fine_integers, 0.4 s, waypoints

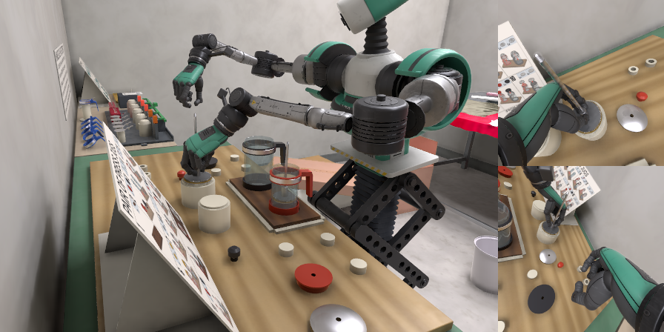R 511 -278 225, 0 0 -100, 77 64 0, 11, tips 18 28 107, 17 66 108, 7 43 74, -10 40 66, -21 39 59. L 567 -35 115, 0 -30 -95, -100 -2 1, 8, tips 16 -35 124, 24 -57 125, 6 -57 125, -10 -43 56, -22 -42 51. Base. Camera 799 831 466, -38 -85 -36, -92 40 1
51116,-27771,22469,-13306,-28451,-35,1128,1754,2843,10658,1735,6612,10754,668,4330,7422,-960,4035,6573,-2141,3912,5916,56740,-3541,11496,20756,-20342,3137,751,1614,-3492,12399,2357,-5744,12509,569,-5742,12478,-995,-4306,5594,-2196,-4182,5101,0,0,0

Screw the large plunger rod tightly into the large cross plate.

51176,-27812,22429,-13305,-28449,-24,1182,1728,2787,10583,1780,6565,10729,667,4336,7437,-961,4034,6579,-2119,3916,5925,56850,-3581,11167,12155,-25846,1821,0,1504,-4597,12097,2263,-5043,12194,570,-5436,12379,-1023,-4249,5624,-2159,-4189,5111,-1,8,1
